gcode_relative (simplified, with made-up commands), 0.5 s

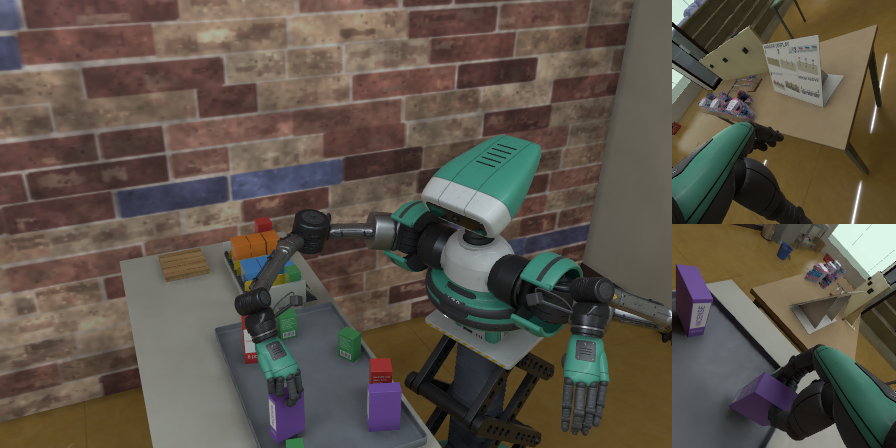R 603 -88 967, 0 -1 -100, 10 99 -1, 26, tips 15 25 124, 24 65 126, 6 66 125, -10 40 61, -21 40 55. L 300 403 1085, -1 1 -100, -87 -50 0, 96, tips 15 12 123, 21 -106 124, 4 -106 125, -13 -107 122, -28 -104 102. Base. Camera 1226 781 1914, -60 -67 -44, -75 67 0

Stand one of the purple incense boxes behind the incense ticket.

T1 G91 G1 X-32.4 Y-118.7 Z56.0 A0.1 B-0.3 C-16.4 S10.8
T1 M100 (ring) 0.1 1.0 -3.1
T1 M100 (little) -0.5 -0.2 -1.6
